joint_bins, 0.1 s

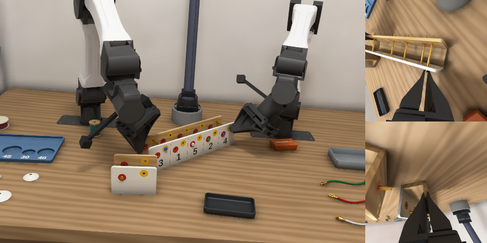R joints 27 13 110 66 58 -106, 297 -122 40, -35 41 -84, -76 -65 1, 6. L joints 19 -31 151 43 59 59, 173 133 60, 6 -57 -82, -56 66 -50, 8. Camera 1157 -17 509, -91 0 -41, -2 100 6

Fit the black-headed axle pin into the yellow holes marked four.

128 128 128 128 128 128 0 128 127 129 128 128 128 0
